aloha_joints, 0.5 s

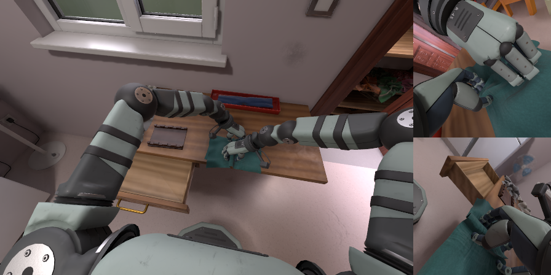R joints 111 23 37 102 6 -17 -96, 445 -42 812, 0 0 -100, 0 100 0, 20, tips 14 26 103, 18 56 104, 4 60 104, -11 62 103. L joints 101 6 46 70 11 -31 -92, 533 -44 812, 1 0 -100, -1 100 0, 20, tips 13 -26 103, 17 -56 104, 4 -60 104, -10 -62 102. Torso joints 689. Base. Head 10 55. Camera 125 12 1411, 56 10 -82, 17 -98 0
[1.755, 0.097, 0.799, 1.226, 0.186, -0.533, -1.605, 0.24, 0.013, -0.026, 0.103, 0.017, -0.056, 0.104, 0.004, -0.060, 0.104, -0.010, -0.062, 0.102, 1.934, 0.398, 0.653, 1.788, 0.103, -0.299, -1.670, 0.24, 0.014, 0.026, 0.103, 0.018, 0.056, 0.104, 0.004, 0.060, 0.104, -0.011, 0.062, 0.103, 0.689, 0.000, 0.000, 0.000, 0.175, 0.961]

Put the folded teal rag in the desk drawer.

[1.747, 0.091, 0.795, 1.215, 0.187, -0.538, -1.606, 0.56, 0.013, -0.009, 0.105, 0.017, -0.067, 0.105, 0.003, -0.065, 0.106, -0.010, -0.064, 0.102, 1.927, 0.394, 0.650, 1.781, 0.104, -0.302, -1.671, 0.54, 0.013, 0.010, 0.104, 0.018, 0.066, 0.106, 0.004, 0.065, 0.106, -0.011, 0.064, 0.103, 0.688, 0.000, 0.000, 0.000, 0.175, 0.961]
